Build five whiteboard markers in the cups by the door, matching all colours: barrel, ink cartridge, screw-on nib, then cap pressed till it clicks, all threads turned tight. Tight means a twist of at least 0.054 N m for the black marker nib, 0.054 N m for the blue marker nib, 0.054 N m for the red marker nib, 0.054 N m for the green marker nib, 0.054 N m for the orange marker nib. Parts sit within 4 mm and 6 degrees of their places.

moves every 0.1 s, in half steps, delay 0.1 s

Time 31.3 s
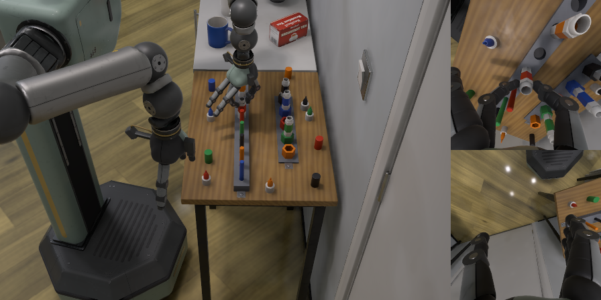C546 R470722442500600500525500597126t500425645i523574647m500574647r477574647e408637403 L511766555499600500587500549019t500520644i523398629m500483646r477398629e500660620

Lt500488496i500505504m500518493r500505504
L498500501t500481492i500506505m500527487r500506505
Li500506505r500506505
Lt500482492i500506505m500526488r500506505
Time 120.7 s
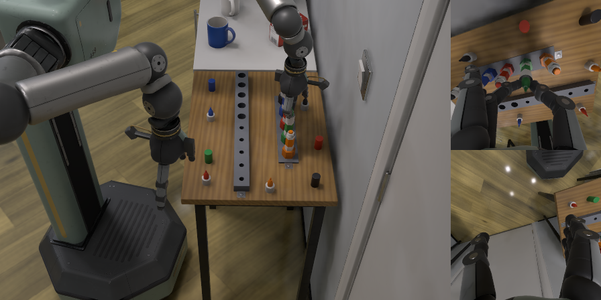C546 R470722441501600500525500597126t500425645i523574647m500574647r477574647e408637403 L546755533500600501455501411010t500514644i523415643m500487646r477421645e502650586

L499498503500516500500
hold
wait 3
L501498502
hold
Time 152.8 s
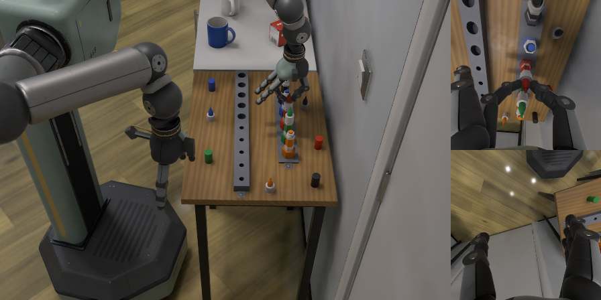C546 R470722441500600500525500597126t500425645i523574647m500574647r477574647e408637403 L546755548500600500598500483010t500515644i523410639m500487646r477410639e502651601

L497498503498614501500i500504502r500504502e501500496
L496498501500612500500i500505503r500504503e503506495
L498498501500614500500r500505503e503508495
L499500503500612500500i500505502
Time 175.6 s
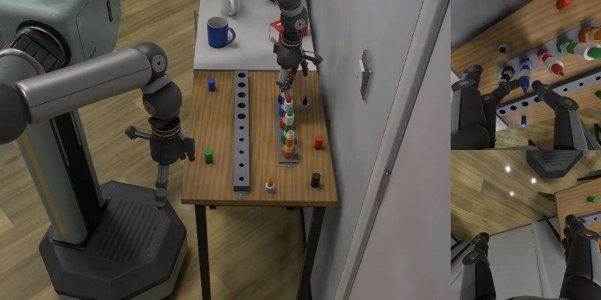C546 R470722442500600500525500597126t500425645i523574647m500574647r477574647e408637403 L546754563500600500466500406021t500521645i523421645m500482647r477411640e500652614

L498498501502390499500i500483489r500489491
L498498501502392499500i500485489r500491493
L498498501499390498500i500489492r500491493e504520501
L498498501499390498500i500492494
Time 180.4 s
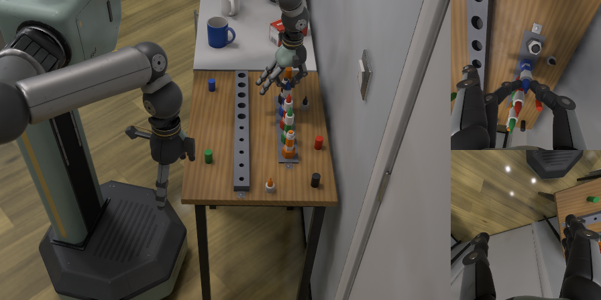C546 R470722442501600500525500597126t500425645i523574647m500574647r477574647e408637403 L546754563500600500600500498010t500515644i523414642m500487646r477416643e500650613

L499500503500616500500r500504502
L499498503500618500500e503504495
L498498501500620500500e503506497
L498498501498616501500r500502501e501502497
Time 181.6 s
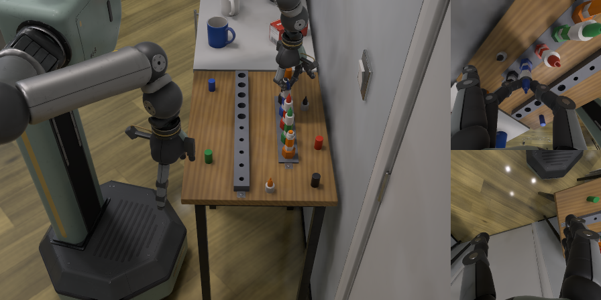C546 R470722442500600500525500597126t500425645i523574647m500574647r477574647e408637403 L546755563501600500419501442010t500515644i523413642m500487646r477421645e499646611

hold
hold
L496498501500500500500t500492497i500498499m500513495r500501500
L496498501500502500500t500497499i500499500m500504499
L498498501500504500500t500501500m500499500r500499500
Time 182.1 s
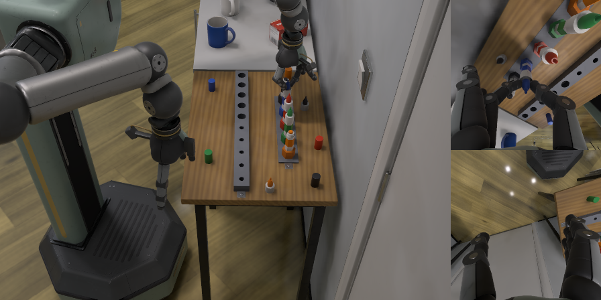C546 R470722442500600500525500597126t500425645i523574647m500574647r477574647e408637403 L546755563501600500418501443010t500515644i523413641m500487646r477421645e499646611

L498500501500504500500r500499500
L498500501500504500500t500501500m500499500
L499498503500496500500t500501500
L499498503500454500500t500503500m500497500r500499499
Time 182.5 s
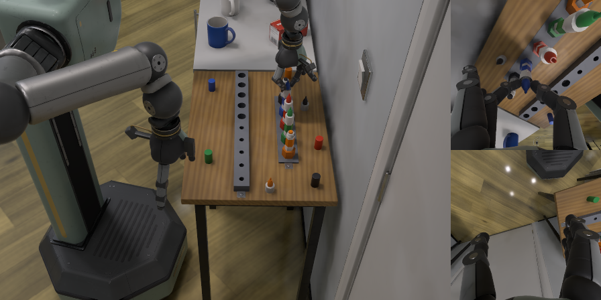C546 R470722442500600500525500597126t500425645i523574647m500574647r477574647e408637403 L546755563501600500416501446014t500517645i523414642m500485647r477421645e499646611

L498498501500408500500t500505500i500498499m500495500
L498498501499386498500t500504500m500496500
L499498503499384498500i500493495r500488493
L498500501500384500500r500486492
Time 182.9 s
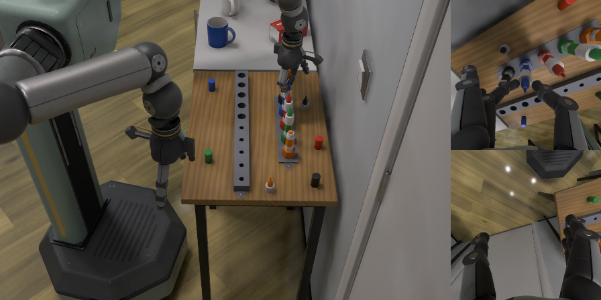C546 R470722442500600500525500597126t500425645i523574647m500574647r477574647e408637403 L546755563501600500468501405022t500521645i523413641m500481647r477420644e500652614

L498500501500382500500i500489491r500486492
L498498501502384499500i500489491r500488491
L498498501500384500500r500491493
L498498501500384500500i500494495r500495496e503512497
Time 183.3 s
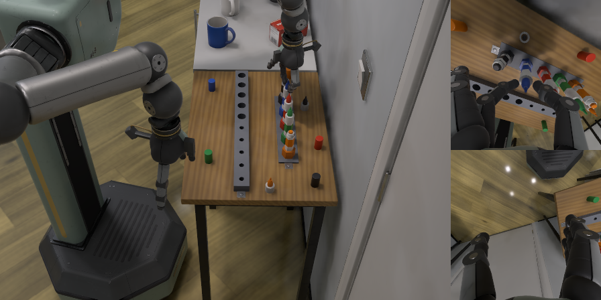C546 R470722442500600500525500597126t500425645i523574647m500574647r477574647e408637403 L546755563500600501552501415023t500521645i523402633m500480647r477403634e501657616

L499498503500382500500e502500493
L498498501502384499500r500496496e502500493
L498498501500384500500e501504497
L498500501500382500500e501504497
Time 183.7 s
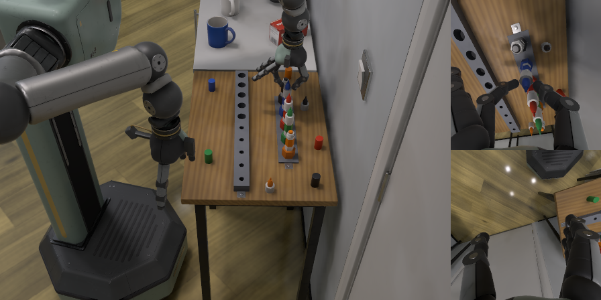C546 R470722442501600500525500597126t500425645i523574647m500574647r477574647e408637403 L546755563499600501599501486023t500521645i523398630m500480647r477399631e501658616

L499500503500382500500e501502497
L497498503500382500500
L497498503500384500500e501502497
L498498501502384499500
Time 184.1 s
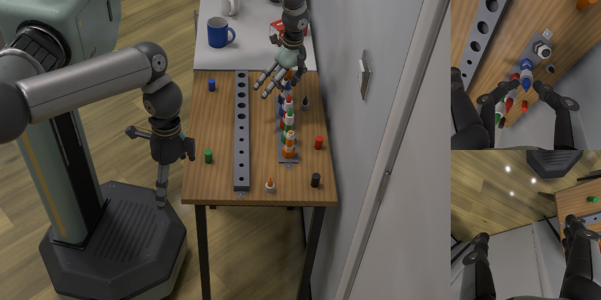C546 R470722442501600500525500597126t500425645i523574647m500574647r477574647e408637403 L546755563499600500580501559023t500521645i523398629m500480647r477398629e501659617

L499496498502384499500e502500493
L498500501500382500500e501504497
L499498503499392498500e500502500
L497498503500434500500
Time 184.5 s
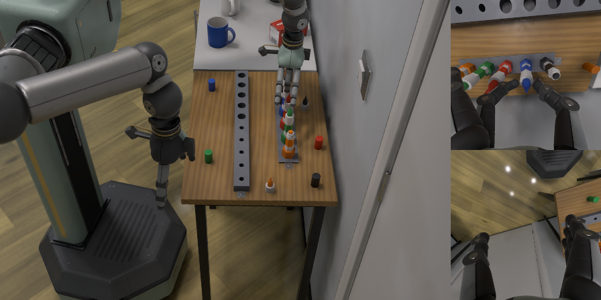C546 R470722441500600500525500597126t500425645i523574647m500574647r477574647e408637403 L546755563499600500496500600023t500521645i523398629m500480647r477398629e501659617

L498498501500476500500
hold
hold
L499498503500502500500t500498500m500502500
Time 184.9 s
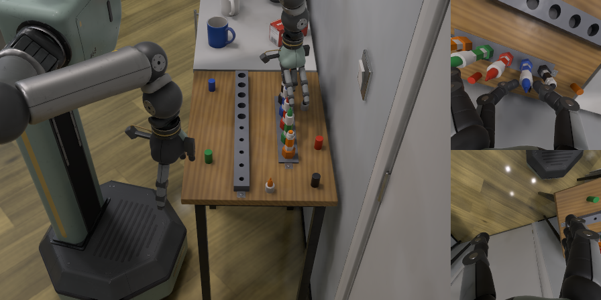C546 R470722442501600500525500597126t500425645i523574647m500574647r477574647e408637403 L546755563500600500476500597023t500521645i523398629m500480647r477398629e501659617

L497498503500504500500t500495500m500505500
L496498501500504500500
L498498501500512500500t500495500m500505500
L498498501500548500500t500495500m500505500
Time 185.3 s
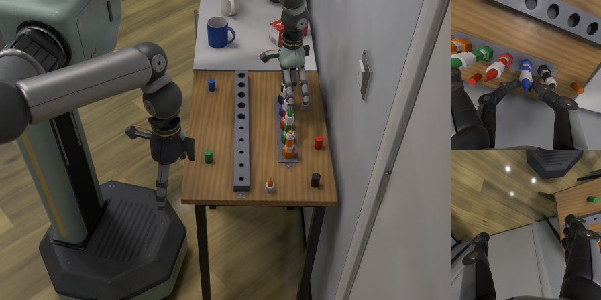C546 R470722442500600500525500597126t500425645i523574647m500574647r477574647e408637403 L546755563499600500479500598016t500518645i523398629m500484647r477398629e501659617

L498498501500584500500t500499500m500502499
L498498501498602501500t500495498i500502502m500510496r500502502e499476485
L498500501498604501500t500489495i500506505m500518491r500505504
L499498503500606500500t500486493m500522489r500506505
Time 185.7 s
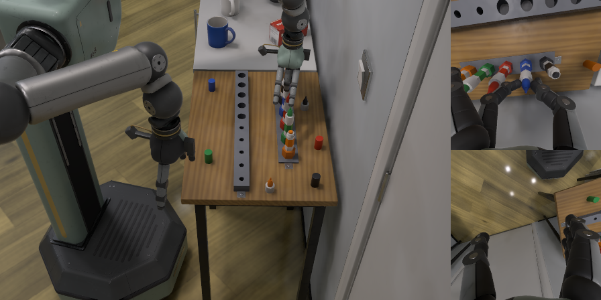C546 R470722442500600500525500597126t500425645i523574647m500574647r477574647e408637403 L546755563499600500540501592012t500516645i523398630m500486646r477398630e501654615

L499500503500608500500t500486494i500506505m500521490r500506505
L498498501500608500500t500486494i500506505r500506505e499492492
L498498501498608501500i500507505r500507505
L498498501498606501500i500507505r500507505e501504497
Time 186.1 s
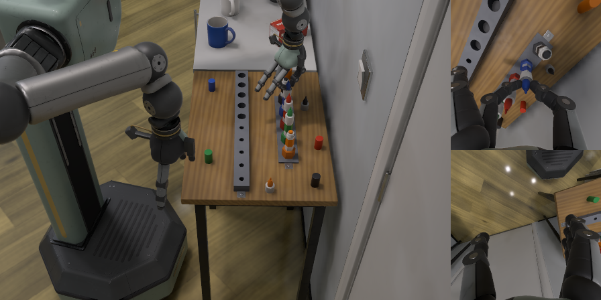C546 R470722442500600500525500597126t500425645i523574647m500574647r477574647e408637403 L546755563499600500594501535010t500515644i523405636m500487646r477405635e500652613

L498498501499606498500i500506504r500507504
L499498503500606500500i500506504r500507504e501504497
L499498503500608500500r500507504
L498500501500606500500r500507504e501504497
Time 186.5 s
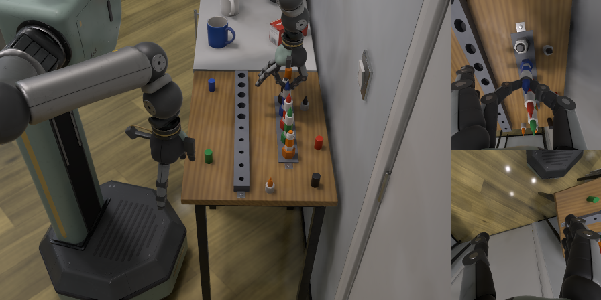C546 R470722442500600500525500597126t500425645i523574647m500574647r477574647e408637403 L546755563499600501591501457010t500515644i523413641m500487646r477413641e500652613

L498498501500608500500r500507504
L496498501500608500500e502504499
L496498501498604501500
L496498501498596501500e502506499
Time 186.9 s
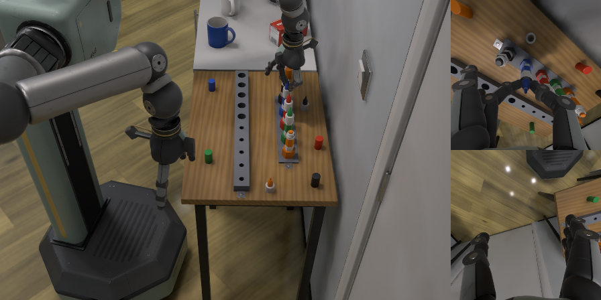C546 R470722442500600500525500597126t500425645i523574647m500574647r477574647e408637403 L546755563500600501532501405010t500515644i523415642m500487646r477420645e500651614

L498498501500584500500t500491496m500515494r500502501
L496498501500570500500t500494498m500509497e501500496
L496498501500554500500t500493498m500511496e503510501
L496498501500532500500t500495498m500508497r500501500
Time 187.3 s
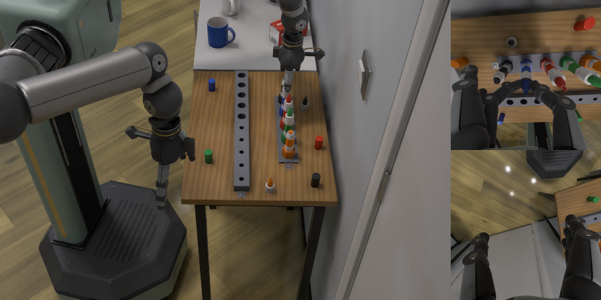C546 R470722442500600500525500597126t500425645i523574647m500574647r477574647e408637403 L546755563500600501474501403009t500515644i523415642m500488646r477422645e500652614

hold
Lt500493497m500510496
Lt500492497m500512495
Lm500511496
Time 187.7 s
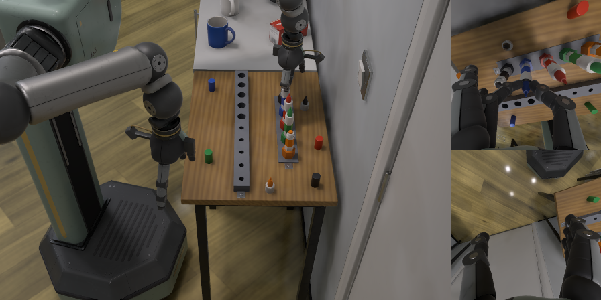C546 R470722442500600500525500597126t500425645i523574647m500574647r477574647e408637403 L546755563500600501465501406009t500515644i523415642m500488646r477423645e500652614

L499498503500502500500t500497499m500504499
Lt500501500m500499500
L496498501500502500500
L496500501500504500500t500501500m500499500
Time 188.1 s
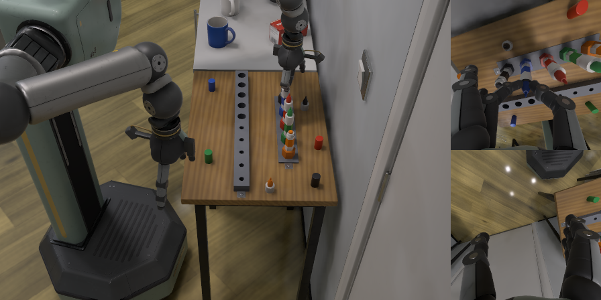C546 R470722442500600500525500597126t500425645i523574647m500574647r477574647e408637403 L546755563500600501464501407010t500515644i523415642m500487646r477423645e500652614

Lt500501500m500499500
L499498503498498501500t500503500m500497500
L499498503499460498500t500505500m500495500
L498498501499414498500t500505500
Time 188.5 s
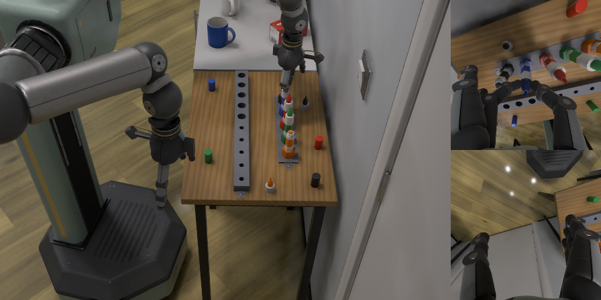C546 R470722441501600500525500597126t500425645i523574647m500574647r477574647e408637403 L546755563500600500467501406014t500517644i523415642m500485646r477423645e500653615

L498500501500390500500t500503500i500494496r500492496
L499498503500390500500i500491494m500498500r500484491
L498498501500430500500i500487491r500481489
L498498501500474500500i500488491r500484490
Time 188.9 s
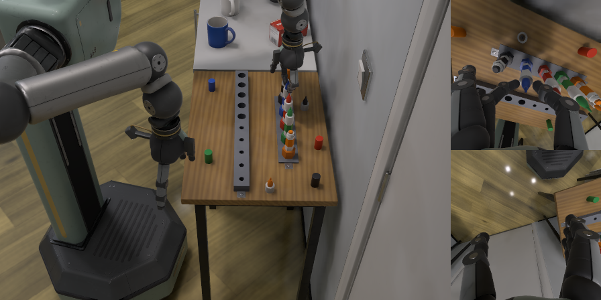C546 R470722442500600500525500597126t500425645i523574647m500574647r477574647e408637403 L546755564500600501541500409022t500521645i523409639m500481646r477413641e501658616

Lt500501500m500499500r500489492
Li500495495r500493494
Lt500499500i500496497m500500501
L498498501500502500500t500496500m500504500r500497497
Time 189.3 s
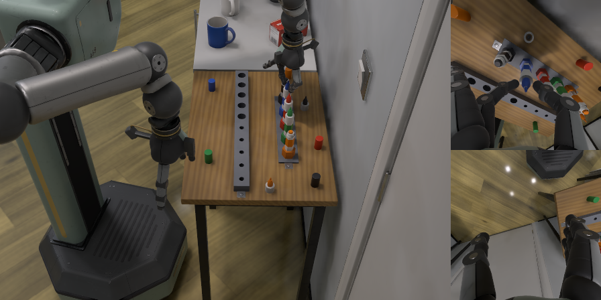C546 R470722442500600500525500597126t500425645i523574647m500574647r477574647e408637403 L546755563500600501546501411023t500521645i523400632m500480646r477401632e501658616

L498498501500504500500
L499500503500504500500t500496500m500505500
L499500503500506500500t500496500m500505500
L498498501500526500500t500496500m500504500
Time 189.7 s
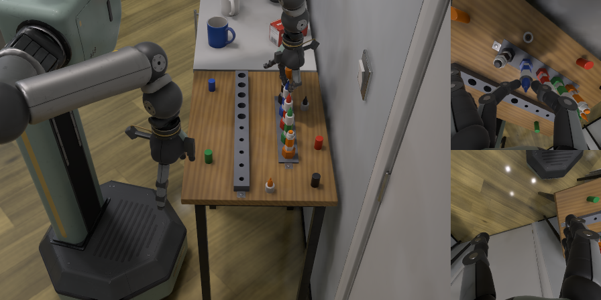C546 R470722442500600500525500597126t500425645i523574647m500574647r477574647e408637403 L546755564500600501543501410014t500517645i523398629m500485647r477401632e501658616

L498498501500550500500t500499500m500501500
L498498501500566500500t500496499i500501501m500508497r500498498
L498498501498574501500t500491496i500506505m500516493r500501500
L498498501498568501500t500486494m500523489r500504503
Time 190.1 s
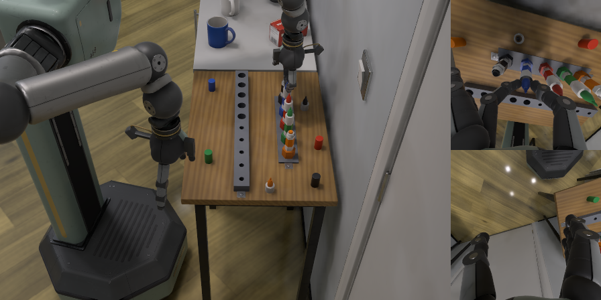C546 R470722442500600500525500597126t500425645i523574647m500574647r477574647e408637403 L546755563500600501499501400012t500516645i523399630m500487646r477402633e501656615

L498498501499556498500i500506505m500521490r500505504
L498498501499534498500t500486494i500506505m500521490r500504503
L498498501500514500500i500506505r500503502
Li500507505
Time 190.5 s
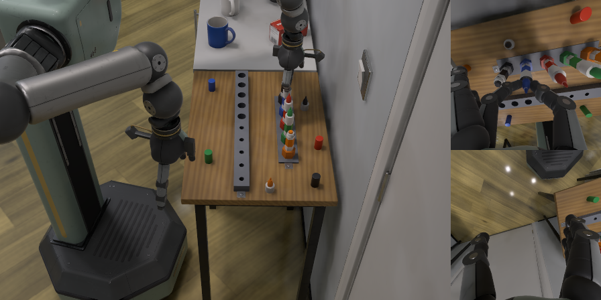C546 R470722442500600500525500597126t500425645i523574647m500574647r477574647e408637403 L547755563500600501471501404010t500515644i523406636m500488646r477410639e501654615

Li500506504r500501501
Lt500489496i500503502m500517493
L496496501t500496499i500498499m500507498
Lt500501500i500496497m500499500
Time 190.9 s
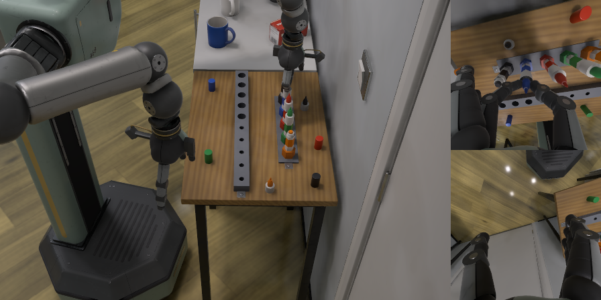C546 R470722442500600500525500597126t500425645i523574647m500574647r477574647e408637403 L546755563500600501472501404011t500516644i523410639m500487646r477411640e501654615

L498496501i500497498
L498494501t500501500
Lm500500499
L498494501t500503500m500498500e499490492
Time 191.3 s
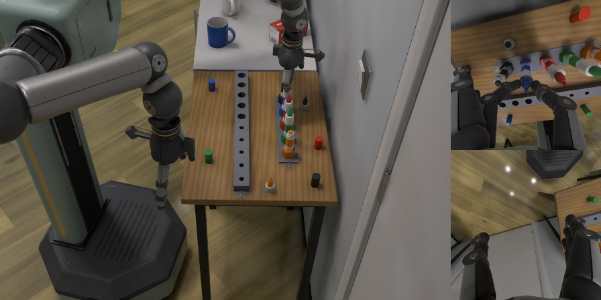C546 R470722442500600500525500597126t500425645i523574647m500574647r477574647e408637403 L546754563500600501471501404014t500517645i523407637m500485646r477411640e501654615

L498480501t500507500i500497498m500493500r500496497e498484492
L497460499t500511500i500494495m500489500r500492494
L493448485500504500500t500512500m500487500r500489492
L490446461500510500500t500508500i500493494m500491500
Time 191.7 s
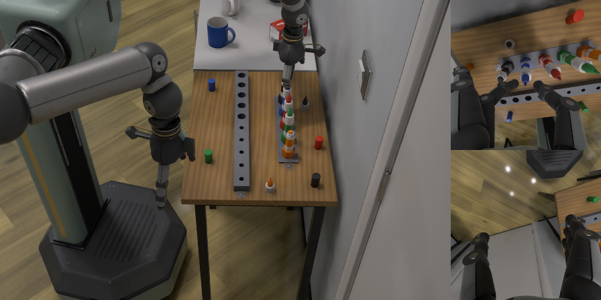C546 R470722442500600500525500597126t500425645i523574647m500574647r477574647e408637403 L546747562500600500470500404032t500526645i523404635m500476646r477405635e499649614

L485460433500512500500t500505500i500493494r500493494
L480482412500514500500i500493494
L479496402500516500500i500496496
L479502402500516500500r500496497
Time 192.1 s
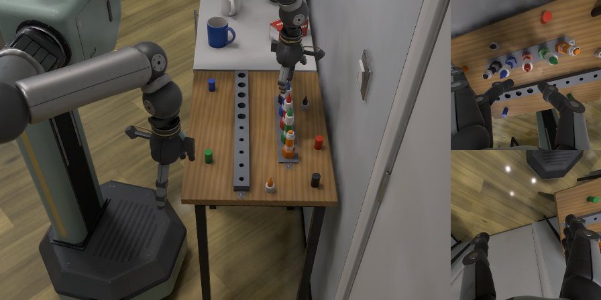C546 R470722441500600500525500597126t500425645i523574647m500574647r477574647e408637403 L543742544501600500460501408041t500530645i523398630m500471646r477400632e501646601

L477504404500516500500
L477506404500516500500r500498498
L479510404500516500500
L479512404500516500500
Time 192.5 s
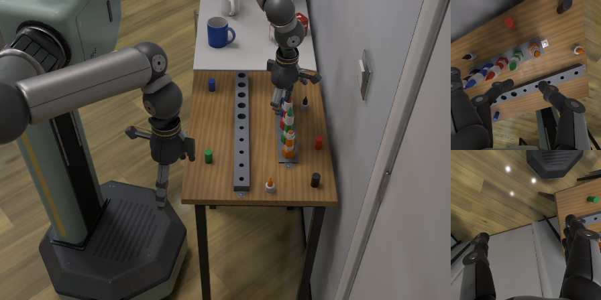C546 R470722441500600500525500597126t500425645i523574647m500574647r477574647e408637403 L538744523500600501450501414041t500530645i523398629m500471646r477398629e501648583

L480516406497516499500
L478522406497516499500
L479530410500516500500
L480538414500514500500
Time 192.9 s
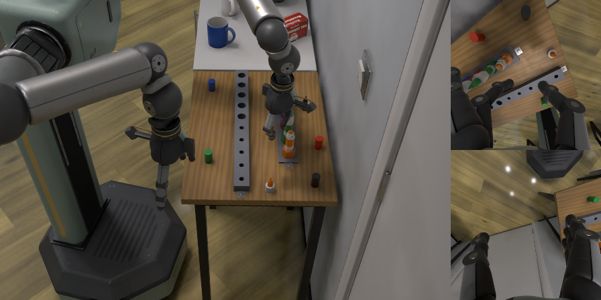C546 R470722441501600500525500597126t500425645i523574647m500574647r477574647e408637403 L534749502500600501439501421041t500530645i523398629m500471646r477398629e497653563

L484554423497514499500
L485564435497516499500
L488564458499514498500
L493554479499510498500
